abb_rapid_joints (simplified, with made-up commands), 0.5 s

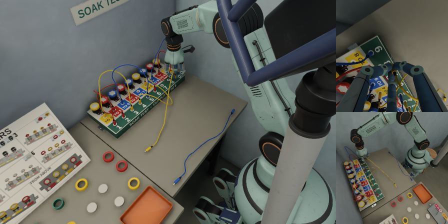R joints 17 29 81 2 62 -140, 513 -162 88, -4 -1 -100, -54 84 1, 5, tips 0 -8 145, 10 5 145, -10 5 145. Torso joints 169. Base. Camera -1 489 781, 43 -49 -76, -77 -64 -3
MoveAbsJ [16.6,28.7,80.9,1.8,62.0,-140.0], v10, fine, tool0;
g_MoveTo 4.7;
Set_thumb [0.0,-8.2,144.6];
Set_index [9.9,5.3,145.1];
Set_middle [-10.2,5.4,145.1];
Set_torso [168.6];
Set_base [0.0,0.0,0.0];

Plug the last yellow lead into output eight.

MoveAbsJ [19.7,44.0,54.4,11.5,85.4,-147.1], v300, fine, tool0;
g_MoveTo 9.5;
Set_thumb [0.0,7.7,134.6];
Set_index [-14.0,-6.9,128.1];
Set_middle [13.7,-6.0,128.1];
Set_base [0.1,0.0,0.0];
